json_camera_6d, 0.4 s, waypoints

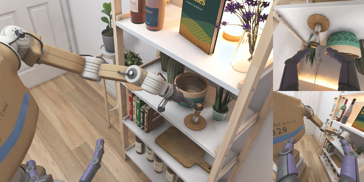R -146 134 496, -22 -51 83, 96 -28 9, 126, tips 0 -74 146, 0 74 147. L 219 46 998, 69 31 65, -54 -39 75, 44, tips 0 31 146, 0 -30 146. Camera 826, -1 -75 -66
{"right": {"position": [-0.146, 0.134, 0.496], "rotation": [-0.192, -0.814, -0.549, 0.955, -0.283, 0.085], "gripper": 0.126, "thumb": [0.000, -0.074, 0.146], "index": [0.000, 0.074, 0.147]}, "left": {"position": [0.219, 0.046, 0.998], "rotation": [-0.484, 0.869, 0.104, -0.536, -0.388, 0.749], "gripper": 0.044, "thumb": [0.000, 0.031, 0.146], "index": [0.000, -0.030, 0.146]}}

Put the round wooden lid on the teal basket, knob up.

{"right": {"position": [-0.146, 0.133, 0.497], "rotation": [-0.193, -0.814, -0.548, 0.955, -0.283, 0.084], "gripper": 0.126, "thumb": [0.000, -0.074, 0.146], "index": [0.000, 0.074, 0.147]}, "left": {"position": [0.154, 0.013, 1.041], "rotation": [0.056, 0.929, -0.367, -0.653, 0.312, 0.691], "gripper": 0.046, "thumb": [0.000, 0.031, 0.146], "index": [0.000, -0.031, 0.146]}}
